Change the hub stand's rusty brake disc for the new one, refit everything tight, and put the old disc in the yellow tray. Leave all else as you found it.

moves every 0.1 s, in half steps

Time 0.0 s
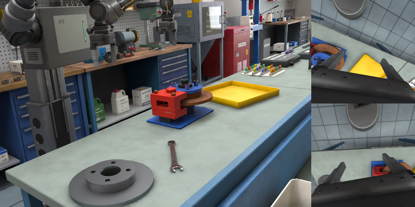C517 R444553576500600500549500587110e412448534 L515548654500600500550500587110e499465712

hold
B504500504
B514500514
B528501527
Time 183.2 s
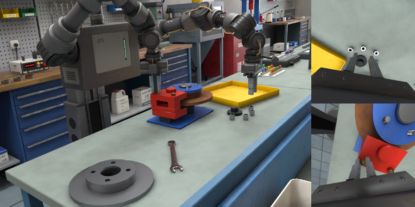C517 R495583562500600500600500501016e460474526 L597592563500600500446500416034e556511610

R498500499500390500500
R498500499500390500500e496486518
R498500499499398502500
R498500499499414502510
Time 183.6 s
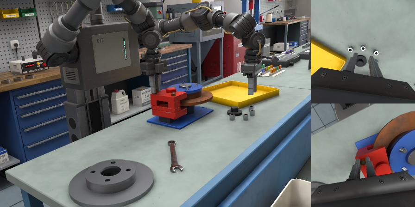C517 R495583562500600500569500572016e459472530 L596592563500600500446500416034e556511610

R498500499500448500500
hold
hold
R500498500499506502500
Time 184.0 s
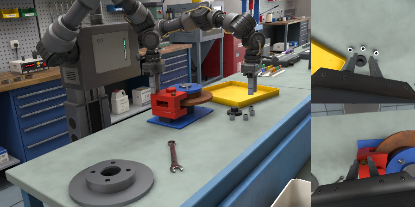C517 R495583562500600500551500586026e459472530 L596592563500600500446500416034e556511610

R500498500500536500500
R500500500500570500500
R500500500500594500500e502508491
R500500500500608500500
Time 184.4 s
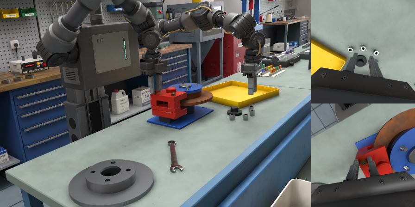C517 R495583562500600500583500555026e459473528 L597592563500600500446500416034e556511610

R500500500500610500500
R499500502500612500500e503510490
R499500502500612500500
R500500500498612499500
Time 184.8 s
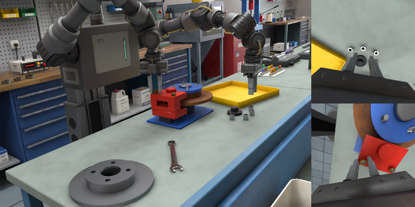C517 R495583562500600500597500476026e460475526 L597592563500600500446500416034e556511610

R500500500498610499500e503510490
R500500500500612500500
R500500500500612500500
R500500500500612500500e502508491
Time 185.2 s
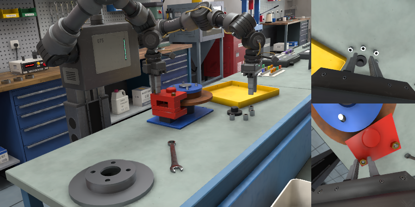C517 R495583562500600500547500412026e461478523 L597592563500600500446500416034e556511610

R500500500500610500500
R498500499500612500500
R499500502500612500500
R500500500500612500500e504508495
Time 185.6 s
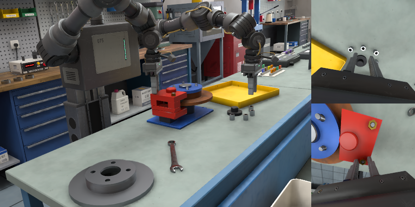C517 R495583562500600500467500406026e461481520 L596592563500600500446500416034e556511610

R500500500500612500500
R500498500499612502500
R500500500499612502500
R500500500498612499500e504510495
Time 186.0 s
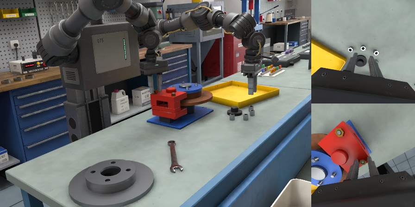C517 R495583562500600500408500462026e462483518 L596592563500600500446500416034e556511610

R500500500498612499500
R497500500500612500500
R499500502500610500500e502510491
R500500500500608500500
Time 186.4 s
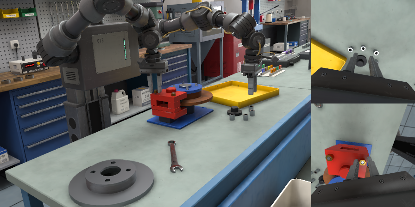C517 R495583562500600500409500542026e463486517 L596592563500600500446500416034e556511610

R500500500500602500500
R500500500500588500500
R500500500500552500500e500500500
hold
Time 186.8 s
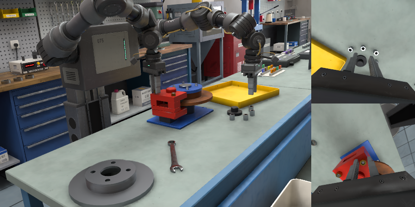C517 R495583562500600500450500586026e463488516 L597592563500600500446500416034e556511610

R497498500500502500500
R498500499500500500483
R500500500
hold
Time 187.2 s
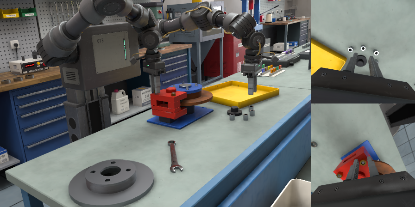C517 R495583562500600500451500587019e463487516 L596592563500600500446500416034e556511610

hold
hold
hold
R499500502500500500493
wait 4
R499500502500470500500
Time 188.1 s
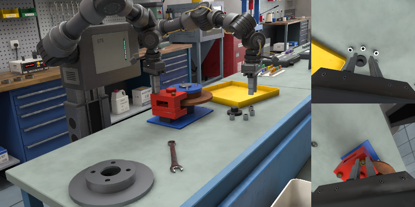C517 R495583562500600500449500586016e463487516 L597592563500600500446500416034e556511610

R499500502500438500500
R499500502500412500500
R499500502500396500500e498488509
R499500502500390500500
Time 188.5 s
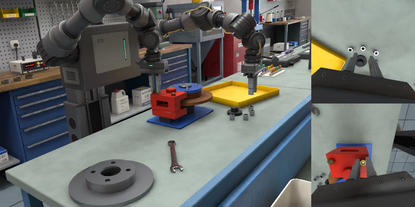C517 R495583562501600500406501535016e463485517 L597592563500600500446500416034e556511610

R499500502500386500500
R499500502500386500500e496486512
R498500503500388500500
R498500503499388502500
